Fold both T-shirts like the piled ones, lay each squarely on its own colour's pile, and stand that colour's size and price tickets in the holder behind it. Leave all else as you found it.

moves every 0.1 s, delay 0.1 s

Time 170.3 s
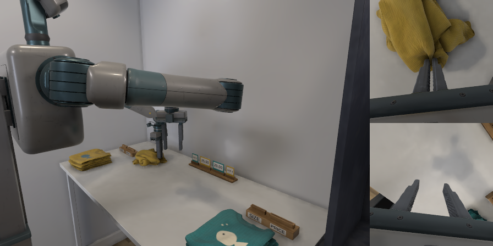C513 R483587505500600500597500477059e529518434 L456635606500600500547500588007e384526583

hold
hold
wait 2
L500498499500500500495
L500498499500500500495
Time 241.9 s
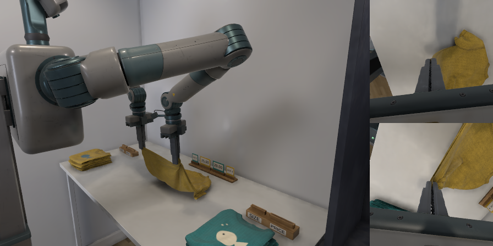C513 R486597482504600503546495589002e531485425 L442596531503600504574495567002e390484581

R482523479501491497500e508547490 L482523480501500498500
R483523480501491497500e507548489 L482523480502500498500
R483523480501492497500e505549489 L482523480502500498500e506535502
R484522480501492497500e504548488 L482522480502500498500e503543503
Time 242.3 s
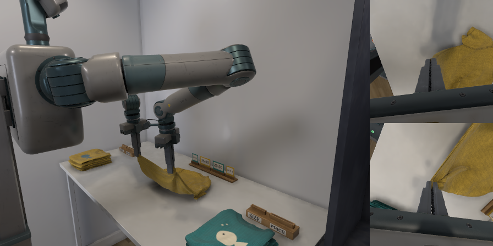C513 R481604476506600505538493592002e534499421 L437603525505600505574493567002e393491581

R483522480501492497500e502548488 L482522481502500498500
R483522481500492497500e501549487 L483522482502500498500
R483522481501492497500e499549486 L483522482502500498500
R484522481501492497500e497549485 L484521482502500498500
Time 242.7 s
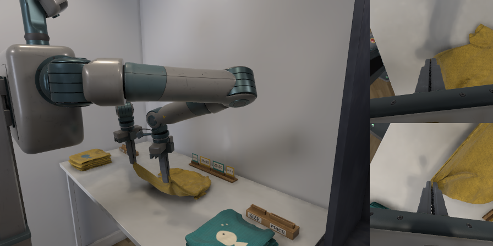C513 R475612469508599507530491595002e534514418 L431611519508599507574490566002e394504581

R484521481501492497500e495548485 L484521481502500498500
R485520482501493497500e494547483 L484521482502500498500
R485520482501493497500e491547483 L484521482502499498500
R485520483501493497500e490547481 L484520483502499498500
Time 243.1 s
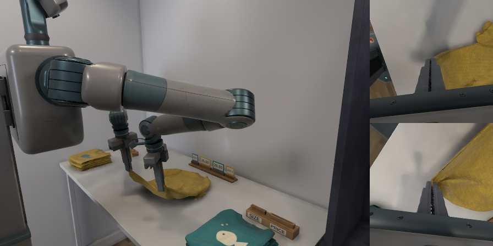C513 R471618464510599509522489597002e533529413 L427618513510599509574487566002e398513579

R485520483501493497500e489545481 L485519483502500498500e501538494
R485519483500493497500e487544480 L485519484502500498500e495544496
R485519484500494497500e486542481 L484518485502500498500e493544495
R485518485501494497500e486537485 L484518485502500498500e496538493
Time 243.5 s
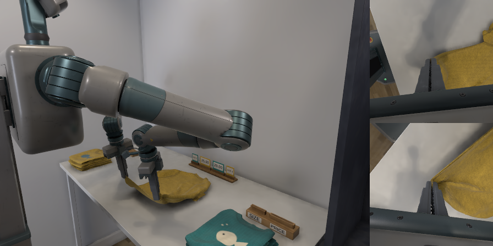C513 R468624459512599510517488598002e529543407 L424623508511599511574485566002e398526577

R485517485501495497500e486535485 L484517486502500497500e499533491
R486517486501495497500e485534484 L485517486
R486516486501496497500 L486517486502500498500
R486516486501496497500 L486516486502500498500e495534490
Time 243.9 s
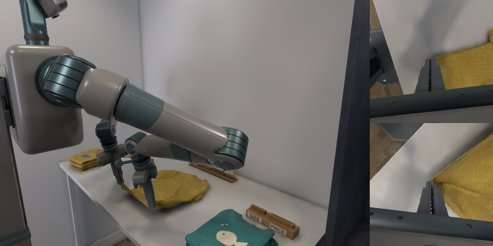C513 R463629455514598513512486598002e525554402 L419629504514598512573482566002e398536574

R487516486501496496500 L486516487502500498500e488538491
R487515487501495497500 L486515488502500498500e486537491
R488514488500496497500 L487514489502500498500e490531491
R491510491500497498500 L490510492e495520493
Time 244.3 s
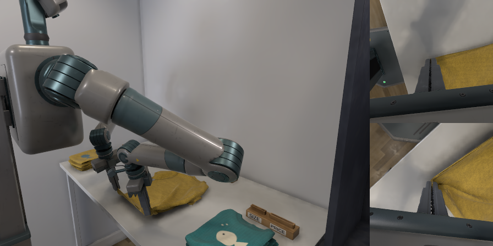C513 R460634451516598515507484598002e522560400 L416634500516598514573479565002e395547571

hold
hold
hold
hold
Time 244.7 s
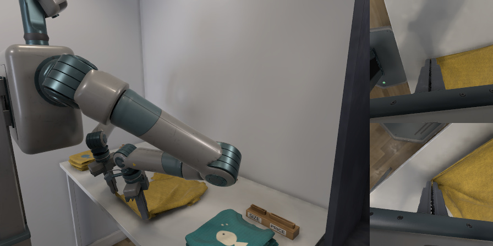C513 R458635450517597515506484598002e521561400 L415635498516598515573478565002e395550570

R497503498 L497504499
R495506496499499500500 L495507497
R493510495 L493511496
R492511495499498500510 L492511495500499501510
R492510494498499501507 L492511494498499502507
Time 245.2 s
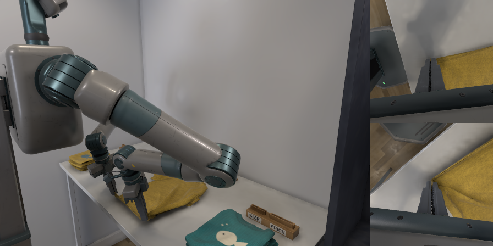C513 R457637449516598515506484599002e520563399 L413637498516598515573478565002e394552569

R492508494497499503506 L492508494497499503515
R494503493495498505500 L491505493496500505500
R496499491494497506503 L489502491494500507500
R498495490493496507500e511483498 L487500490494500508500
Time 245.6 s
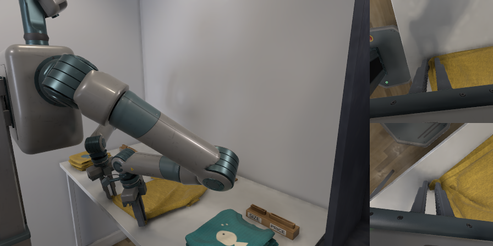C513 R455640447513599511505488599020e520563398 L411640496513599512573483566017e393553569

R499493489493495508500e513479497 L486498489493500508503
R500490490494494507500 L488496490494500507500
R501489493495494506500 L491493493495500505500
R503487497496494504500 L496489496496500504500e503487505
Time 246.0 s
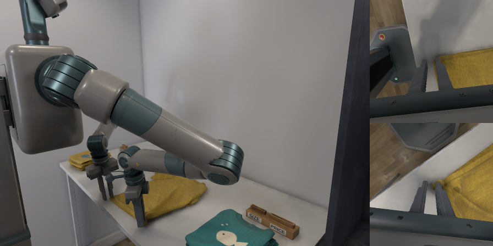C513 R455638444505600504500496600020e523557397 L407640493504600505574494567020e392552570

R504486500498495503503 L499486500e504484506
R505486502498495502500 L502485503
R505486502499495501500 L502485503499500501503
R505486503499495501500 L502485504499500501500
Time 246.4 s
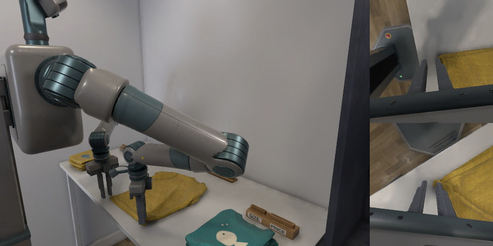C513 R457634444502600502494499600023e526552398 L407636493502600502574497567022e393547572

R505486503499495501500 L502485504
R505486503499495501500 L503485504499500501500
R505487503 L503486503
R503491502499497500500 L502490502
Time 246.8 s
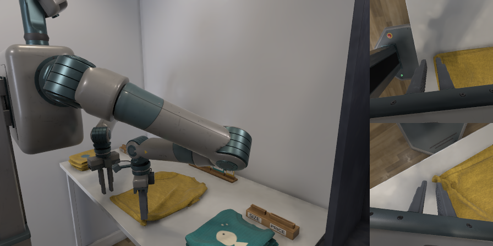C513 R459630445501600501489500599023e528548399 L408631494501600501574499567023e393543574

L500494501500500501500
R500498500
hold
hold
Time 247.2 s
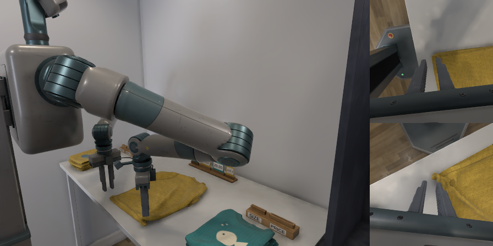C513 R459628445501600500487500599023e528547399 L409629494500600500574500567023e393542574

hold
hold
hold
R499499501 L499500501
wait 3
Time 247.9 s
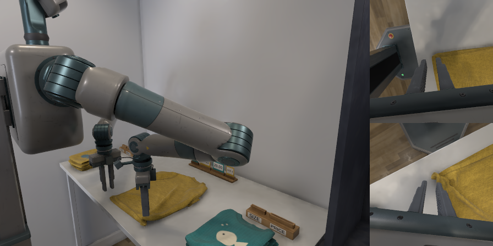C513 R459628446501600500487500599023e528547400 L409629495500600500574500567023e393542575

hold
R502496502500494500503e504491504 L501496503500502500503
R506493504500487500504e507483506 L504492506500505500504
R508490506500482500500e510477507 L507489509500507500500
R509489507500479500500 L509488510500508500500
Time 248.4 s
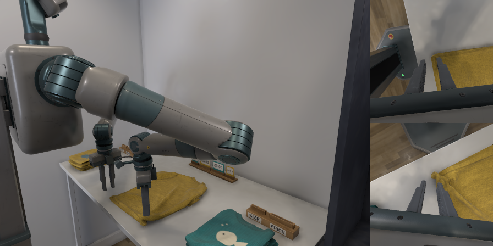C513 R461627447501600500479500598027e530544401 L409628496500600501576500565027e393539576

R510488507500478500500 L509487511500509500500
R510488507500478500504 L510487511500509499504
R510487507500478500500 L510487511500509500500e503473507
R510487507500477501500 L510487511500509500500e502473507
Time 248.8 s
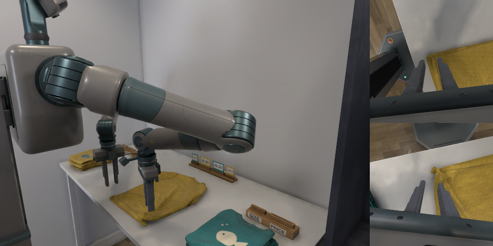C513 R464623449501600500454500589031e532537403 L413624500500600500582500557031e394531578

R510487508500477501500 L510487511500509500500e502472507
R511487508500477500503 L510486511500509500503
R511487508500477500500e506473507 L510486512500509500500
R511487507500476500500e506472506 L510486512500509500500
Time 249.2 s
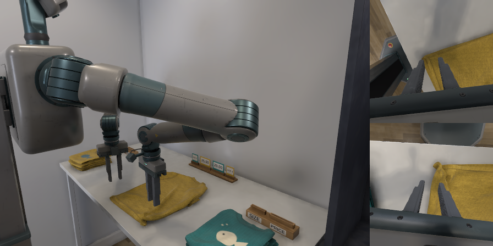C513 R468619452500600500434500575034e534529405 L416620504500600500588500548034e394523580

R511487508500476500500 L510486512500509500500
R511487508500475500504 L510486512500510500504
R511486508500475500500 L510485512500510500500
R511486508500475500500 L510485512500510500500
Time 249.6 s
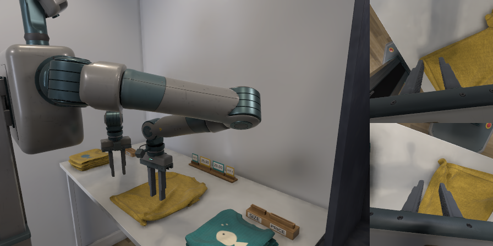C513 R471616454500600500418500557038e535521406 L419616507500600500592500540038e394516581

R511486508500475500500e503473505 L510485511500510500500
R511486508500475500500 L509486511500510500500
R509486507500475500500 L508485510500510499500
R507486506500475500503 L507486508500511500503
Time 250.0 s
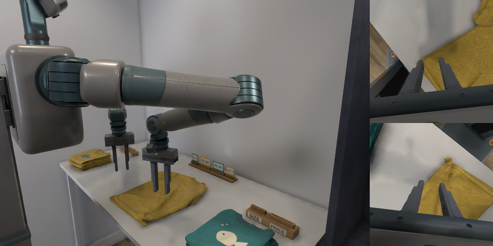C513 R475612457500600500406500533038e536513408 L422612511500600500596500530038e393509582

R506486505500474500500 L506485507500512500500
R506485505500474500500 L505486506500512500500e499477501
R506485505500474500500e500477505 L505485506500512500500
R506485505500474500500 L504486506500512500500
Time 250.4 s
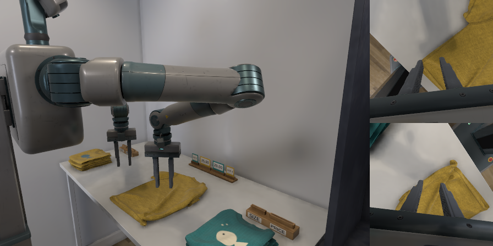C513 R477608459500600500400500505041e536507408 L424607514500600500598500517041e392502582

R506485505500474500500 L504485506500512500500
R505486505500474500503 L505486506500512500503
R506485505500474500500 L505485506500512500500
R506485505500473500500 L505485507500512500500
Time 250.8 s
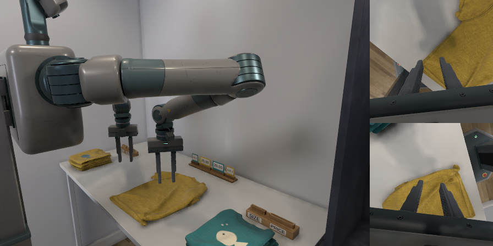C513 R479603461500600500403500477044e536500409 L426603516500600500600500504044e391496582

R506485505500473500500e498479503 L505485507500513500500
R505485505500473500500 L505485507500513500500
R505485506500474500500 L504485506500513500500
R506485505499474500500 L504485506500512500500
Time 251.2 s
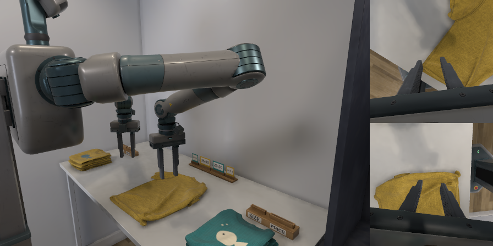C513 R481599463500600500414500450044e536494409 L428599518500600500600500490044e390490582

R506485505500474500500 L504485506500512500500
R506485505500474500500e498482501 L505486506500512500500e495483499
R506486505500474500500e498483501 L505486506500512500500e495483499
R506486505500474500500e497483501 L505486506500512500500e495484500
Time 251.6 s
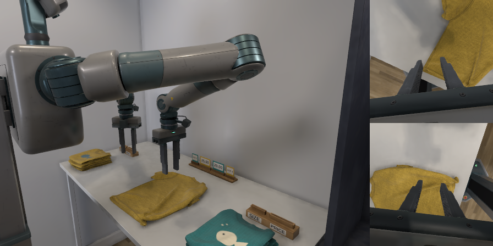C513 R483594465500600500431500427044e535488409 L429594520500600500597500477044e388485582

R505487504500474500500 L505486506500511500500e495486499
R504487504500474501500 L504488505499511500500e495488499
R504488504500474501500 L504489504499511500500e496490499
R504489504500474501500 L504489503499510501500
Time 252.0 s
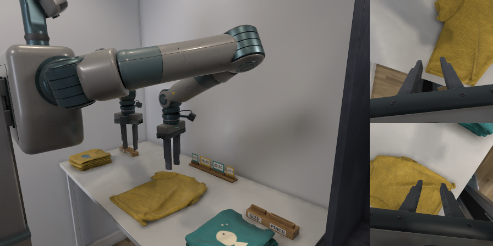C513 R485590466499600500454499411044e535484409 L431590522500600499594500465044e387481582

R504489504500475501500 L504489503499510501500
R504490504500475501500 L504489503499510501500
R504489503500475501500 L504489504499510500500
R504489503500475501500 L503490503499510500500
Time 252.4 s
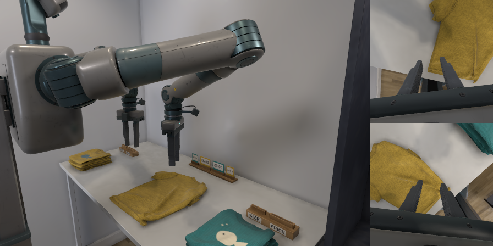C513 R486587468498600499480499402044e534482408 L433587524499600498589500455044e385478582

R504489503500476501500 L503490503499510500500
R504490503500476501500e498492500 L504490503500510501500
R504490503500476501500 L504489504500509501500
R503490503500476501500 L504489504500509501500
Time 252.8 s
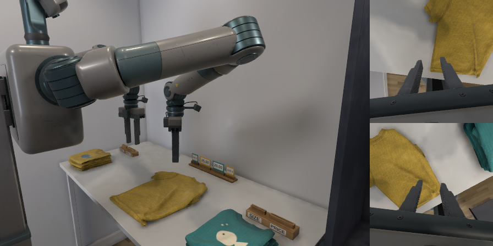C513 R488584469497600499507499400044e534479408 L434584525498600497584500445044e385476581

R503490503500477501500 L504490503499509500500
R503490504500477501500 L503490503499509500500
R504490504500477501500 L503490503499509500500
R504490504500477501500 L503490503499509500500
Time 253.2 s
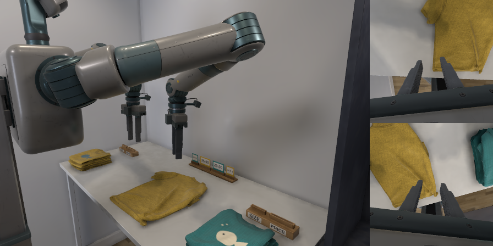C513 R489581470497600498532499405044e533478407 L435581526498600497578500438044e383475581

R504490503500478501500e499496500 L504491503499509501500
R503491502500478501500e498495502 L504491503499509501500
R503491502500479500500 L504491503500509501500e501494498
R503491502500480500500 L503491503500508500500e500494498
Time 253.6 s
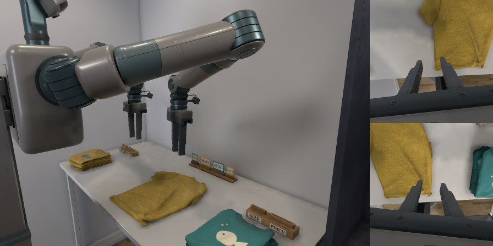C513 R491578472496600497554500416044e533476407 L437578527496600496572500430044e383473581

R502493502500485500500 L502493502500506500500
hold
hold
L499499499
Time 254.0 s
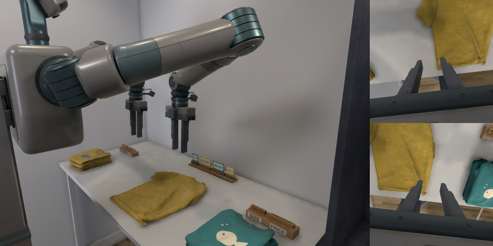C513 R491576472497600496567500426044e533475407 L438576528496600496567500426044e382472581

hold
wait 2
R506508500500497500500
R513517500501494500500
R523530501501489499500
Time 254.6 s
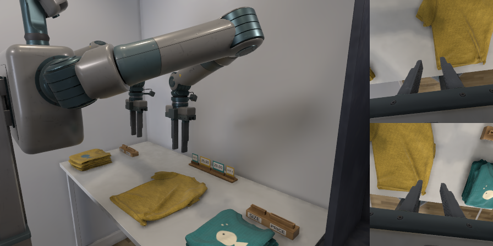C513 R492577473497600496568500427044e533477407 L438576528496600496567500426044e383472581

R531539501502486499497
R537547502502483498500e507532497
R541553502503481498500e506534497
R539557503503479498500e505534501
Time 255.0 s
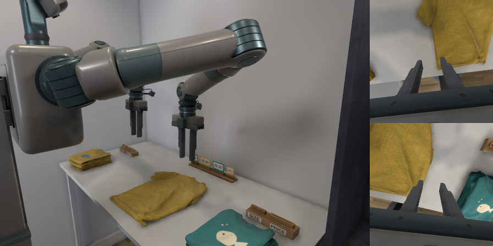C513 R504592474498600498580500440041e535486406 L438576528496600496567500426044e383472581

R535560503503479498496
R525560505502480498500e504544506
R515559506501482499500e503550509
R507552507501485499500e500546512
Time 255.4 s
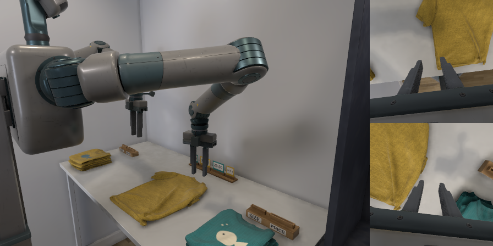C513 R513609475499600499590501457037e537499407 L438576528496600496567500426044e383472581

R503543505501488499500
R501527504
hold
R499505501
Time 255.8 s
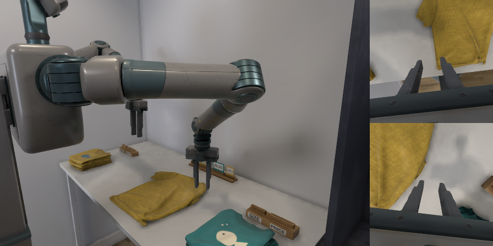C513 R514622477500600500595500468037e536508409 L438576528496600496567500426044e383472581

hold
hold
hold
R498501500500503500500
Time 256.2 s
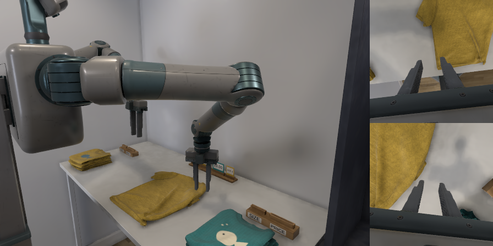C513 R514623477500600500595500469037e536508410 L438576528496600496567500426044e383472581

R498504500499506499500
R497508501499510499500
R496511502499513498500
R495514503499517498500
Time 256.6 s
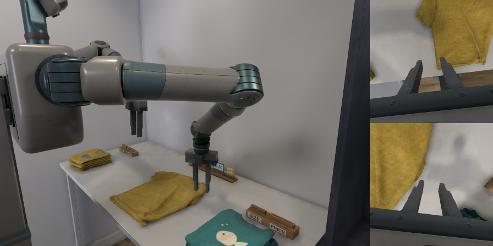C513 R514625478501600499592499461037e536510411 L438576528496600496567500426044e383472581

R494517504499519498500
R494518504498521498500
R495519504498522498500
R495520503498520498500
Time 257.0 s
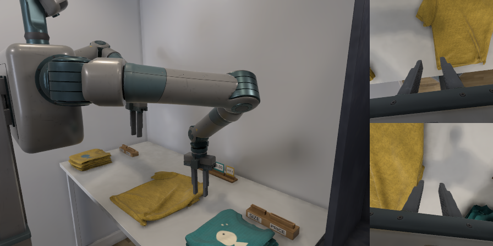C513 R512631479502600497579496439037e535515415 L438576528496600496567500426044e383472581

R495521503499515498500
R495521503500510499500
R496519503500505499500
R496516502
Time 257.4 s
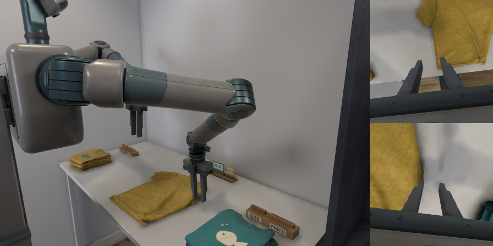C513 R511637480503600496572495431037e533521418 L438576528496600496567500426044e383472581

R497512502
R498508501
Re499502505
hold
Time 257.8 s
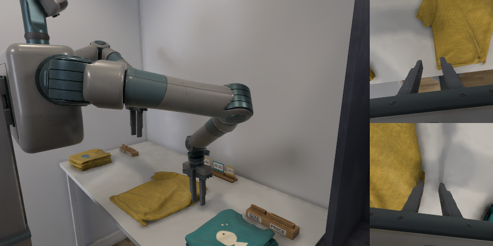C513 R510641481504600496572494431037e533523420 L438576528496600496567500426044e383472581

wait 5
R499500499
hold
hold
R499500499
hold
R499501499
R500500499
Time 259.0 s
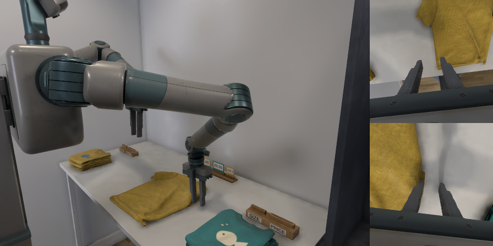C513 R510641481504600496572495431037e533523420 L438576528496600496567500426044e383472581

R503500497
R506500495
R509500493
R510500492
R510499491
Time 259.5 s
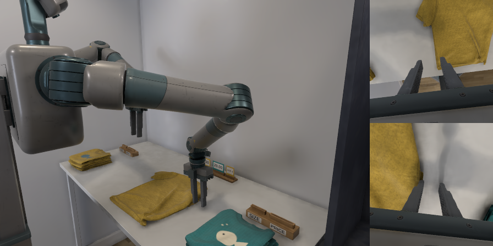C513 R512641479503600496572494431037e533522418 L438576528496600496567500426044e383472581

R510499491
R509500492
R510501492
R510501492
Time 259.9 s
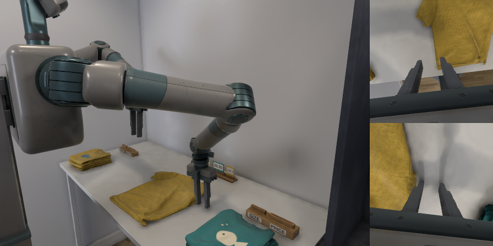C513 R516642477504600496572494431037e534522415 L438576528496600496567500426044e383472581

R510501491
R510501492
R509501492
R510501492
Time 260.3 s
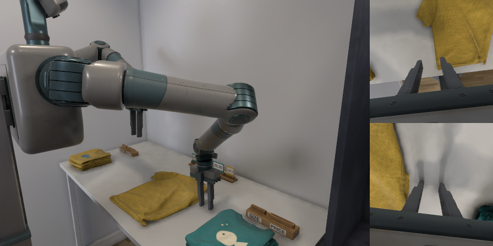C513 R519642475504600496572494431037e534522413 L438576528496600496567500426044e383472581

R510501491
R510501491
R510501491
R511501491
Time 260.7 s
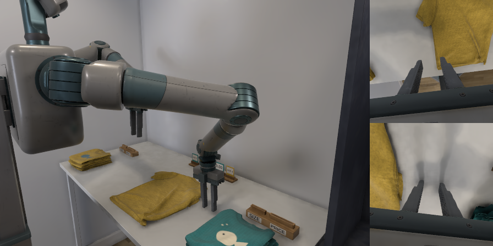C513 R523643472503600496572495431037e535522410 L437576528496600496567500426044e382472581

R511500491500500500497
R512500490
R511500491
R511500491
